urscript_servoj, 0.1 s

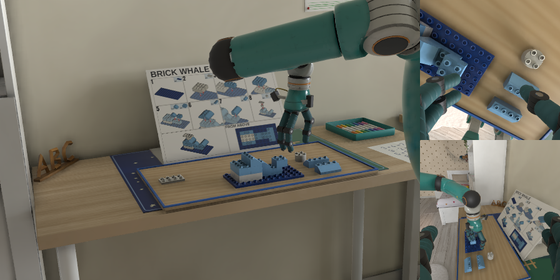R joints 27 58 6 134 107 -46 62, 397 -116 1122, 33 94 -12, 94 -32 6, 126, tips 0 -75 146, 12 74 147, -12 74 147. L joints 71 60 -63 114 -107 87 2, 433 191 829, 4 3 -100, 41 -91 -1, 72, tips 0 46 145, 12 -44 146, -12 -44 146. Torso joints 455. Base. Camera -735 942 1228, 89 -38 -27, -41 -91 -5
servoj([0.4724, 1.0102, 0.1090, 2.3386, 1.8735, -0.8060, 1.0734]) # right
rq_move(0) # right
set_thumb([0.000, -0.075, 0.146]) # right
set_index([0.012, 0.074, 0.147]) # right
set_middle([-0.012, 0.074, 0.147]) # right
servoj([1.2464, 1.0418, -1.0977, 1.9853, -1.8731, 1.5261, 0.0385]) # left
rq_move(109) # left
set_thumb([0.000, 0.046, 0.145]) # left
set_index([0.012, -0.044, 0.146]) # left
set_middle([-0.012, -0.044, 0.146]) # left
set_torso([0.455])
set_base([0.000, 0.000, 0.0000])

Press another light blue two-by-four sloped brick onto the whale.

servoj([0.4716, 1.0094, 0.1088, 2.3378, 1.8742, -0.8063, 1.0718]) # right
servoj([1.2884, 0.9351, -1.1353, 1.8926, -1.8279, 1.5224, -0.2363]) # left
rq_move(108) # left
set_index([0.012, -0.043, 0.146]) # left
set_middle([-0.012, -0.043, 0.146]) # left
